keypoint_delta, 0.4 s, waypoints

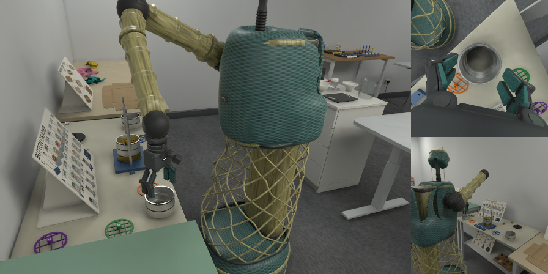R -138 593 795, 0 100 0, -59 0 -81, 91. Base. Camera 698, 2 45 89, 100 -4 0

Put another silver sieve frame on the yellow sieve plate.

R500554500512499517488499484 B500500500
